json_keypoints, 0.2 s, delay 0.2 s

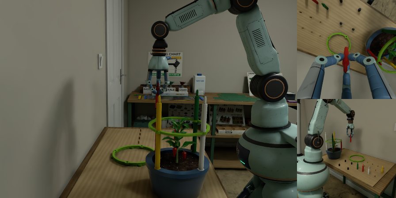R 443 7 1089, 1 -1 -100, 7 100 -1, 9, tips 0 -15 145, 10 6 145, -10 6 145. Base. Camera 458 1079 1257, 2 -98 -19, -100 -3 2
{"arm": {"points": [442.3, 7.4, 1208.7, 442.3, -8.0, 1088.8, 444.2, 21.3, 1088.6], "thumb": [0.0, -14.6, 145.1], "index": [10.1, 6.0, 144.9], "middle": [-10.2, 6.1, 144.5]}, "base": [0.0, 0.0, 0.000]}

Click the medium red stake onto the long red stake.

{"arm": {"points": [446.9, 96.4, 1255.0, 446.9, 86.6, 1134.9, 448.3, 106.6, 1135.0], "thumb": [0.0, 3.9, 135.2], "index": [-11.9, -7.1, 128.6], "middle": [11.9, -7.0, 129.0]}, "base": [0.0, -0.1, 0.000]}
